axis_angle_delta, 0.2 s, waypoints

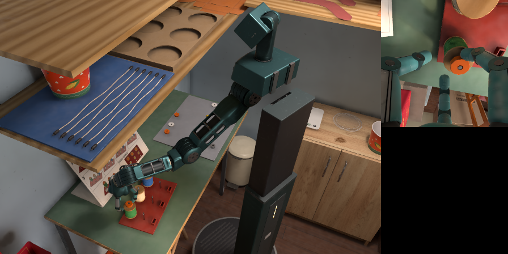R 258 539 981, 0 -1 -100, -99 -17 0, 49, tips 0 -31 152, 32 19 153, -26 15 152. Base. Camera -611 915 2223, 56 -50 -66, -66 -76 1

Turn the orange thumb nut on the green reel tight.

position: -3.1 0.2 0.2; rotation: 0.83 -0.56 -0.03 0.9; gripper: 4.5; thumb: 0.0 0.0 0.0; index: -0.6 -0.3 -0.1; middle: 0.0 0.1 0.0
